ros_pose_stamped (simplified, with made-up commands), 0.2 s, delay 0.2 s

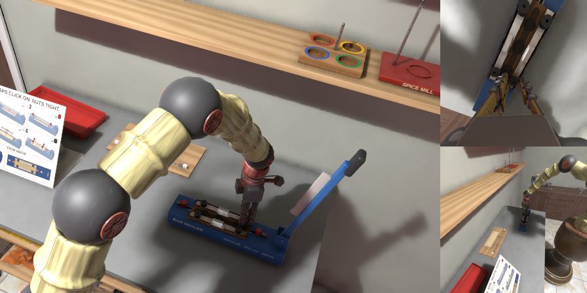R 626 -162 98, 0 0 -100, 84 55 0, 27. Base. Camera -121 -322 1081, 69 25 -68, 42 -90 9
pose: {position: {x: 0.6262, y: -0.1620, z: 0.0975}, orientation: {x: 0.476, y: 0.879, z: 0.001, w: 0.001}}
gripper: {position: 0.0272}
base: {forward: 0.0000, left: 0.0000, turn_left: 0.000}

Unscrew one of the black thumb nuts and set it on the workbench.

pose: {position: {x: 0.6262, y: -0.1624, z: 0.0978}, orientation: {x: 0.840, y: 0.542, z: 0.000, w: 0.001}}
base: {forward: 0.0001, left: 0.0000, turn_left: 0.000}
